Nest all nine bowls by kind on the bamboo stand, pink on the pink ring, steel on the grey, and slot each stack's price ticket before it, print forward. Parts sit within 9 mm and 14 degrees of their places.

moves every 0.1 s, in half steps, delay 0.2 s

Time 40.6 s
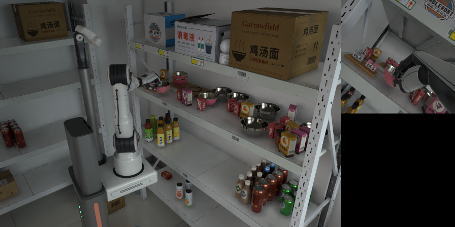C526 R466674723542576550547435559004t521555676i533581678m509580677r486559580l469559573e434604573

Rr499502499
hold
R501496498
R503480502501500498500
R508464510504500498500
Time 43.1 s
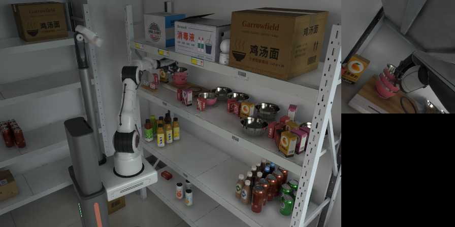C526 R499663769547579541557438554004t521555676i533581677m509580677r485561579l469559572e440619618

hold
R498498496
hold
R497496493
R499496494
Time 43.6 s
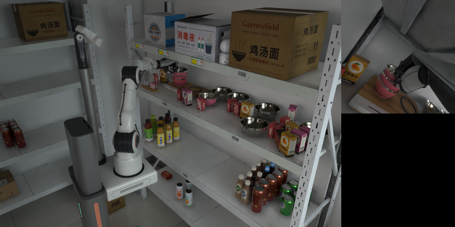C526 R499663769547579541557438554004t521555676i533581677m509579677r485561579l469559572e440619618

hold
hold
Rt500506498i500497499m500497499
R498498496500500500500t500501500i500499500m500499500
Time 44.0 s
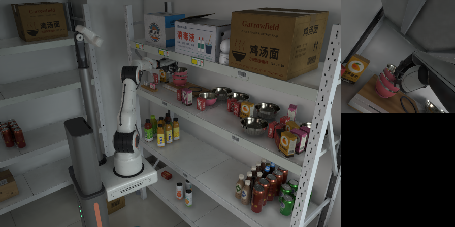C526 R499663768547579541557438554004t521555676i533581677m509580677r485561579l469559572e440619618

Rt500499500i500501500m500501500
Rt500499500i500502500m500501500
Rt500498500i500502500m500502500
Rt500497500i500502500m500502499
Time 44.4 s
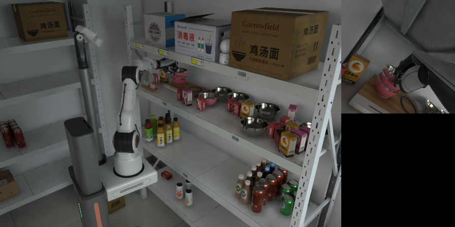C526 R499663768546579541557438554007t521554676i533582678m509581678r485561579l469559572e440619618

Rt500491500i500507500m500507499r500499502l500499502
Rt500486500i500514500m499514499r501495505l501496504
Rt500489500i500515499m499512500r500497508l500498506
Ri500506500m500505501r500499505l502497506
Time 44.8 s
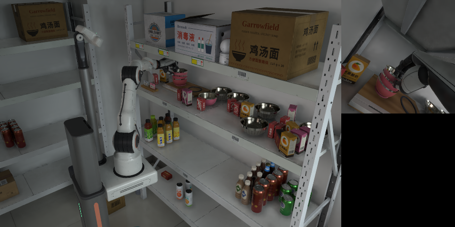C526 R499663768547579541557438554018t521548676i534588678m510587677r485560581l468559573e440619618

Ri500498500r500500504l501499507
Rr500500503l501499506
Ri500497500r500500503l500501504
Rr500500503l501500502
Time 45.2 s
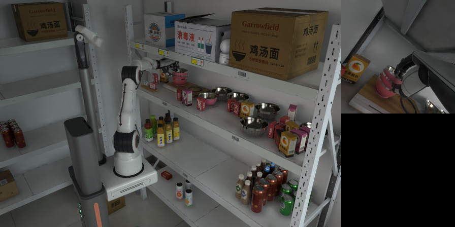C526 R498663768547579541557438554035t521539676i534596678m509595678r486557588l470555581e440619618

Rr500500503l501500501
Rr500500503
R501492496501500498500
R497476493505500496500
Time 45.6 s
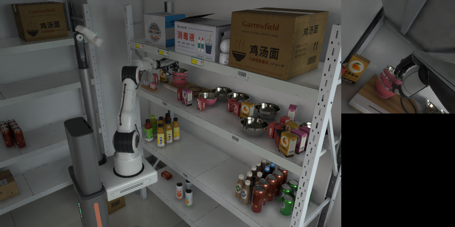C526 R498663768547579541557438554034t521539676i534594678m509594678r486557592l470555585e440619618

R497460491508500491500r500500501
R501452481509496489500
R507456468512492489500
R519468450512488489500
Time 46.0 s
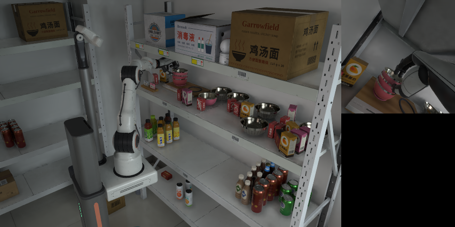C526 R498657768550575544554434552034t521539676i534594678m509594678r486557594l470555585e440617614

R527482438512486489500
R531492432511484491500
R533502428510484492500
R537506426507484493500
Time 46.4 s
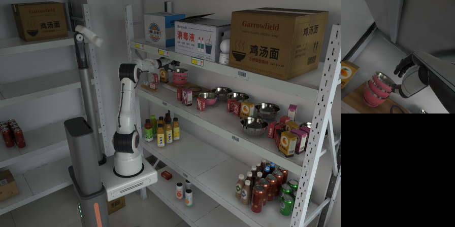C526 R503651758551566555543425550034t521539676i534594678m509594678r486557594l470555585e441610600

R539508427507484493500
R541510424506484494500
R541512424503484495500
R543510425503486495500
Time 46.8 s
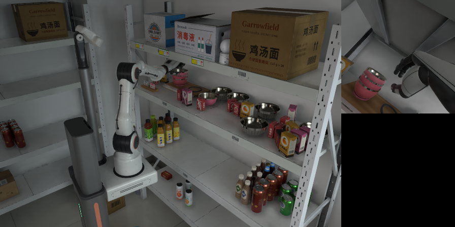C526 R510652743548559565531419550034t521539676i534594678m509594678r486557594l470555585e441606587

R545512424502486497500
R547512426501484498500
R548510424501482498500
R551510423501480498500
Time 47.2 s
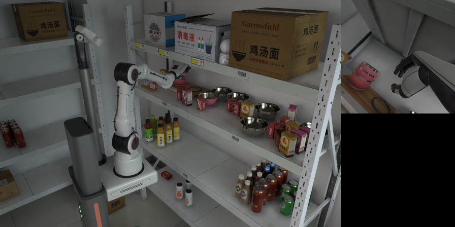C526 R519654728542555572522417551034t521539676i534594678m509594678r486557594l470555585e441605579

R555510421500478500500
R560510417496474502500
R565510413493470503500
R569510411492466504500
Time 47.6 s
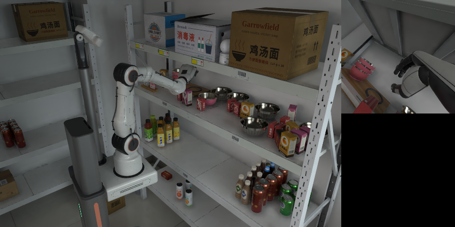C526 R529657712531555578513417554034t521539676i534594678m509594678r486557594l470555585e443605577

R569512414491464506500
R569510418489464505500
R567510424488464504500
R564510429486464503500
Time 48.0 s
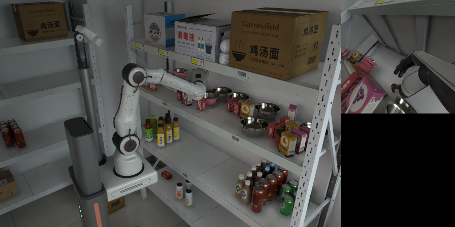C526 R542660693510560580501420560034t521539676i534594678m509594678r486557594l470555585e458608579

R559514436484468502500
R552516443484470502500
R542520456484476502500
R534522467487480501500
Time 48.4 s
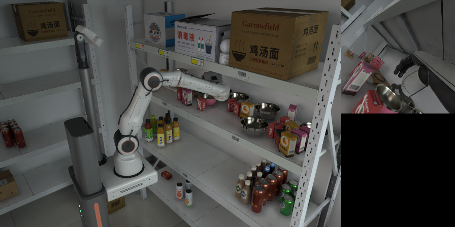C526 R554663679489568572487427567034t521539676i534594678m509594678r486557594l470555585e477616581

R520522480491486499500
R512522486494492498500
R503512495496496499500
hold
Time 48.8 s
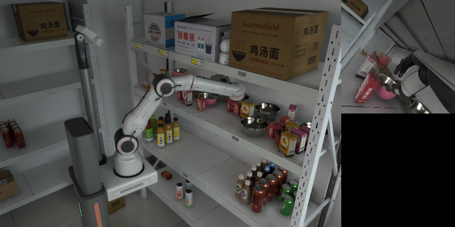C526 R560669672480574564478433571034t521539676i534594678m509594678r486557594l470555585e487623582

R498498499
hold
hold
hold
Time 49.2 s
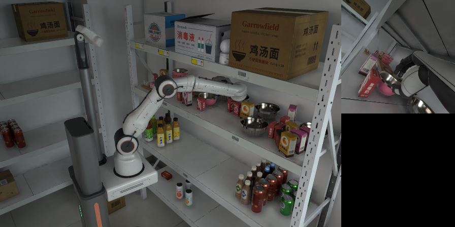C526 R560670671479575563477434571034t521539676i534594678m509594678r486557594l470555585e488624582

hold
R497498501
R496498502
hold
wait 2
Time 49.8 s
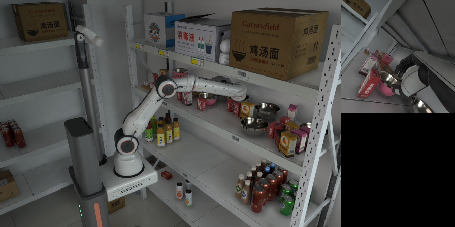C526 R560670672479575563477434571034t521539676i534594678m509594678r486557594l470555585e488624583

R498518496500496500500t500504500i500496500m500494499
R498538496498492499500
R501544498498492499500t500504500i500496500m500495500
R500536500t500504500i500496500m500496500
R497524498i500496500m500496500
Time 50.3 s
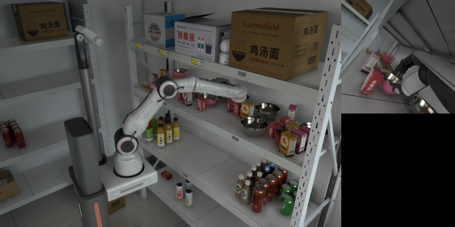C526 R560675672477576561474435571026t521542676i534591678m509589677r486557594l470555585e491626584

R497514498t500504500i500496500m500495500
Rt500504500i500496500m500496500
Rt500504500i500496500m500496500
Rt500504500i500496500m500495500
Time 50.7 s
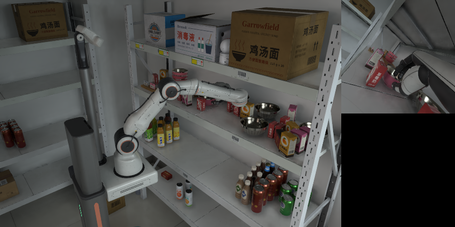C526 R560680672477576561473435571017t522547676i534586678m509584678r486557594l470555585e492627584

Rt500504500i500496500m500495500
Rt500504500i500496500m500495500
Rt500499500i500495500m499500500
Rt500501500i500499500m499499500
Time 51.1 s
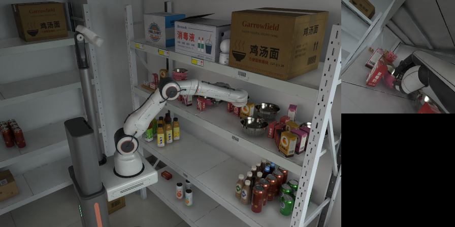C526 R560680672477576561473435571008t522551677i534581678m509579678r486557594l470555585e492627584

Rt500505498i499499499m499497498r500500499l500500499
Rt501511497i499498499m500495498r500500496l501500496
Rt501512496i499496498m500494497
Rr500500496l501501496
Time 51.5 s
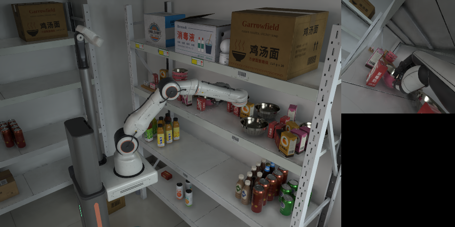C526 R560680672477576561473435571006t522552676i533580678m509578678r486557593l470555584e492627584

R497496498i499495498r500500496l501501496
R497488498r500500496
R498480499r500501496l500501497
R499474497r500501496l500501497
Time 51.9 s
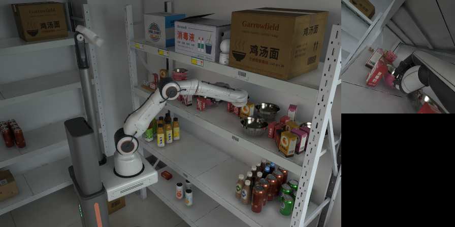C526 R560680672477576561473435571004t522553676i533579677m509578678r486557587l470556579e492627584

R499472497
R498478499i500496499r499501496l500501497
R498486499
hold
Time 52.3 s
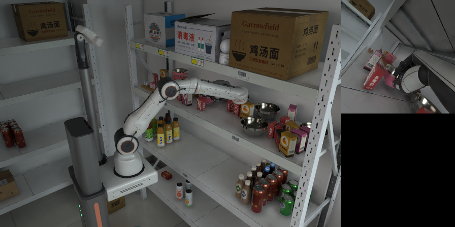C526 R560675671477576561473435571004t522553676i533579677m509578678r486558583l470557575e491626584

R498496499t500510498r500502498l500501498
hold
hold
R490482501502502501500
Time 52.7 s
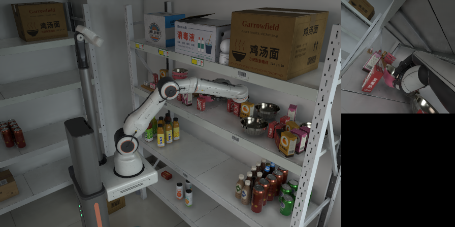C526 R560674671477576561473435571004t522553676i534579678m509578678r486559580l469559573e491626584

R481466507506506502500
R469458518509512501500
R458460530513516502500
R451462544516522501500
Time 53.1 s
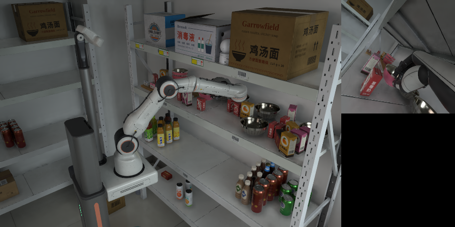C526 R558670673478574564476433570004t522553677i534579678m509578678r486560579l469559572e485622583

R447468558519526501500
R440472568518530498500
R439476574518532498500
R436476578518532498500
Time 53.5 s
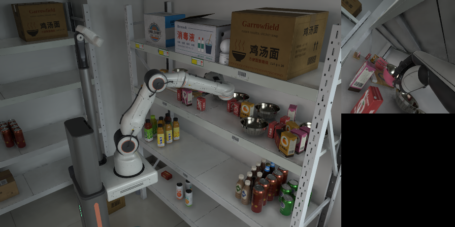C526 R548662685489566575488424564004t522553677i534579678m509578678r486560579l469559572e469612582

R437478581516532498500
R437476583514532497500
R438476586514532497500
R439476589512530496500
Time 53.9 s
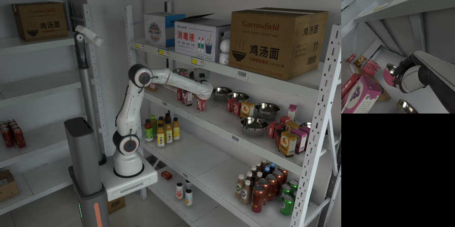C526 R536657703509557582502418557004t522553677i534579678m509578678r486560579l469559572e452607580

R440476587509528497500
R442474587508526498500
R441472588508524498500
R443474589506522499500
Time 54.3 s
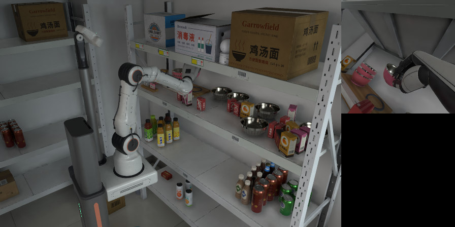C526 R525652722528550582512414549004t522553677i534579678m509578678r486560579l469559572e445606581

R446476589504522498500
R450478587500522500500
R449482584499520502500
R451486581497520505500
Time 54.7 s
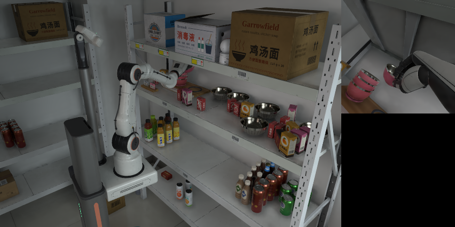C526 R514648742541549577520413545004t522553677i534579678m509578678r486560579l469559572e443607589

R456492574494520506500
R463496562490518508500
R470500552486516510500
R476504539485514512500
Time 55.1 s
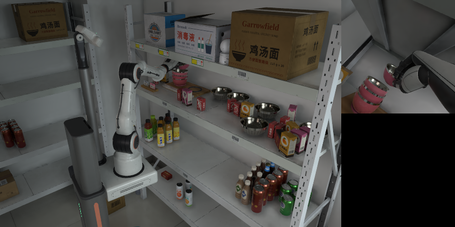C526 R505647759549555567531416545004t522553677i534579678m509578678r486560579l469559572e442611601

R481510528485512512500
R488518518486508510500
R493526510486506510500
R498524503489504509500
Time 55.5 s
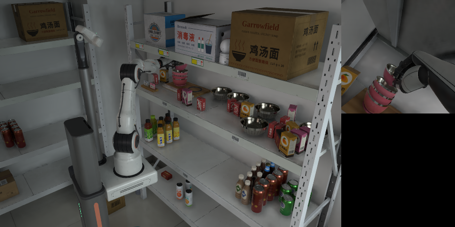C526 R500650766550567555543426551004t522553677i534579678m509578678r486560579l469559572e441614609

R498516499494500506500
R499506497498500503500
R501502496499500502500
hold
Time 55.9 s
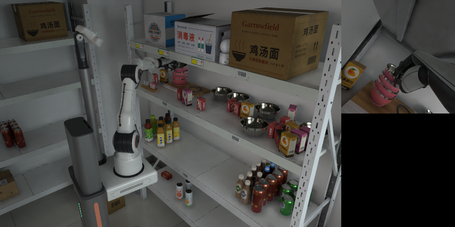C526 R499656767547574549548432556003t522553677i534579678m509578678r486560579l469559572e441616612

hold
R498496496
hold
hold
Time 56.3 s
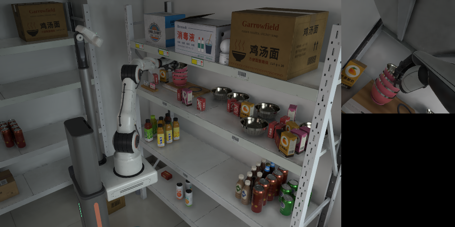C526 R499656767546574549549433556003t522553677i534579678m509578678r486560579l469559572e441616612

R500494493
Rt499510496r499501500
hold
hold
hold
